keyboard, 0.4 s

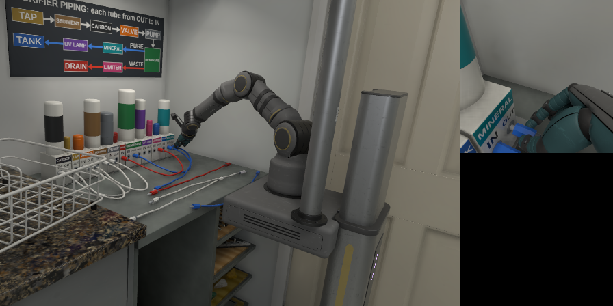R -195 395 1522, -62 75 23, 50 14 86, 3, tips 14 28 104, 16 49 106, 6 38 52. Base. Camera 447, 2 26 97, 100 -9 0

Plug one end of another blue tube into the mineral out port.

> a13 r1 s1 j1 x3 thumb 2 13 -9 index 3 -13 -10
